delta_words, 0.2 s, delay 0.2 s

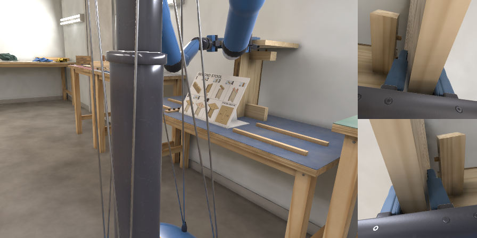R 425 -65 1463, 79 -8 61, 6 100 4, 32. L 274 -63 1648, 79 -8 60, -7 -100 -4, 32. Base. Camera 1089, 1 26 97, 100 -4 0

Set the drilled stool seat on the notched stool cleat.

R left 2 up 9 near 3 tipaway 2 ccw 1 tipright 2 close 32 L left 1 up 10 near 2 tipaway 2 ccw 1 tipright 3 close 32 B500500500
